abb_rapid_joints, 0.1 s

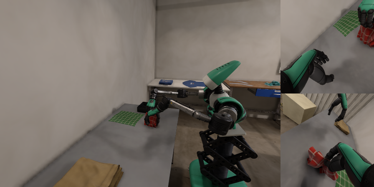R joints 95 15 -68 57 100 -74 -46, 630 22 115, 0 4 -100, 12 99 4, 0, tips 15 43 122, 18 57 125, 4 57 125, -13 50 122, -27 53 109. L joints 120 70 -95 103 82 -66 28, 584 298 172, 0 1 -100, -99 15 0, 50, tips 15 -14 124, 21 -79 125, 4 -79 125, -13 -79 121, -27 -82 110. Torso joints 166. Base. Camera 447 1224 681, 23 -93 -29, -97 -24 -1
T_ROB_R: MoveAbsJ [94.9,15.1,-68.0,57.1,99.9,-73.8,-45.5], vmax, fine, tool0;
T_ROB_R: g_MoveTo 0.0;
T_ROB_R: Set_thumb [14.7,43.3,122.1];
T_ROB_R: Set_index [17.6,57.3,125.4];
T_ROB_R: Set_middle [4.2,56.6,125.4];
T_ROB_R: Set_ring [-12.9,50.3,121.8];
T_ROB_R: Set_little [-27.2,52.6,109.4];
T_ROB_L: MoveAbsJ [120.3,69.7,-95.5,103.4,81.6,-66.0,27.9], vmax, fine, tool0;
T_ROB_L: g_MoveTo 49.8;
T_ROB_L: Set_thumb [15.0,-14.5,124.2];
T_ROB_L: Set_index [21.1,-79.2,125.3];
T_ROB_L: Set_middle [4.0,-79.3,125.1];
T_ROB_L: Set_ring [-12.6,-79.5,121.4];
T_ROB_L: Set_little [-27.1,-81.8,109.6];
Set_torso [166.5];
Set_base [0.0,0.0,0.0];

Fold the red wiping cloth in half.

T_ROB_R: MoveAbsJ [92.0,18.9,-66.8,60.7,100.3,-72.6,-46.9], vmax, fine, tool0;
T_ROB_R: Set_thumb [19.4,69.1,108.9];
T_ROB_R: Set_index [19.5,38.1,117.3];
T_ROB_R: Set_middle [4.8,46.2,120.5];
T_ROB_R: Set_ring [-12.9,51.0,121.8];
T_ROB_R: Set_little [-27.1,52.5,109.4];
T_ROB_L: g_MoveTo 50.3;
T_ROB_L: Set_thumb [15.1,-14.4,124.2];
T_ROB_L: Set_index [21.1,-79.7,125.2];
T_ROB_L: Set_middle [4.0,-79.8,125.1];
T_ROB_L: Set_ring [-12.6,-79.7,121.4];
T_ROB_L: Set_little [-27.1,-82.0,109.6];
Set_base [-0.1,0.0,0.0];
